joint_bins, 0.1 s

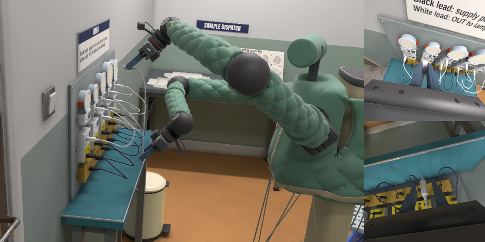R joints 87 15 -92 114 42 -95 97, 710 159 884, 70 1 -71, -2 100 0, 37. L joints 133 44 -106 112 82 -74 -111, 779 161 1243, 71 0 -71, 0 -100 0, 12. Torso joints 524. Base. Camera 524 1734 1591, 3 -94 -33, -100 -6 8

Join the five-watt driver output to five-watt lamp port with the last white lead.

128 128 128 128 128 128 128 0 128 128 128 128 128 128 128 0 128 128 128 128
